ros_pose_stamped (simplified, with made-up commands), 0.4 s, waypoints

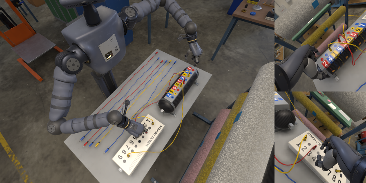R 468 -203 147, -5 11 -99, 96 28 -2, 11, tips 17 28 107, 18 65 108, 6 44 74, -10 40 66, -22 40 59. L 476 381 228, -5 -10 -99, -96 29 2, 44, tips 15 -6 120, 15 -87 121, 6 -44 74, -10 -41 66, -21 -39 59. Base. Camera 661 -359 978, -38 37 -85, 78 63 -8
right_pose: {position: {x: 0.4680, y: -0.2034, z: 0.1475}, orientation: {x: -0.599, y: -0.799, z: -0.029, w: 0.054}}
right_gripper: {position: 0.0113}
right_thumb: {thumb_x: 0.0175, thumb_y: 0.0284, thumb_z: 0.1067}
right_index: {index_x: 0.0177, index_y: 0.0653, index_z: 0.1080}
right_middle: {middle_x: 0.0060, middle_y: 0.0439, middle_z: 0.0740}
right_ring: {ring_x: -0.0096, ring_y: 0.0399, ring_z: 0.0662}
right_little: {little_x: -0.0217, little_y: 0.0395, little_z: 0.0592}
left_pose: {position: {x: 0.4765, y: 0.3814, z: 0.2280}, orientation: {x: 0.594, y: -0.803, z: 0.027, w: 0.051}}
left_gripper: {position: 0.0442}
left_thumb: {thumb_x: 0.0149, thumb_y: -0.0062, thumb_z: 0.1204}
left_index: {index_x: 0.0152, index_y: -0.0872, index_z: 0.1209}
left_middle: {middle_x: 0.0065, middle_y: -0.0436, middle_z: 0.0742}
left_ring: {ring_x: -0.0097, ring_y: -0.0406, ring_z: 0.0659}
left_little: {little_x: -0.0215, little_y: -0.0388, little_z: 0.0592}
base: {forward: 0.0000, left: 0.0000, turn_left: 0.000}

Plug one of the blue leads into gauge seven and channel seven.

right_pose: {position: {x: 0.3943, y: -0.3467, z: 0.1200}, orientation: {x: -0.673, y: -0.733, z: 0.077, w: -0.064}}
right_gripper: {position: 0.0115}
right_thumb: {thumb_x: 0.0171, thumb_y: 0.0282, thumb_z: 0.1071}
right_index: {index_x: 0.0179, index_y: 0.0652, index_z: 0.1077}
right_middle: {middle_x: 0.0060, middle_y: 0.0441, middle_z: 0.0737}
right_ring: {ring_x: -0.0096, ring_y: 0.0399, ring_z: 0.0663}
right_little: {little_x: -0.0215, little_y: 0.0395, little_z: 0.0593}
left_pose: {position: {x: 0.3894, y: 0.4700, z: 0.1617}, orientation: {x: 0.666, y: -0.739, z: -0.078, w: -0.067}}
left_gripper: {position: 0.0448}
left_thumb: {thumb_x: 0.0150, thumb_y: -0.0061, thumb_z: 0.1204}
left_index: {index_x: 0.0151, index_y: -0.0877, index_z: 0.1208}
left_middle: {middle_x: 0.0057, middle_y: -0.0432, middle_z: 0.0740}
left_ring: {ring_x: -0.0097, ring_y: -0.0406, ring_z: 0.0656}
left_little: {little_x: -0.0213, little_y: -0.0388, little_z: 0.0592}
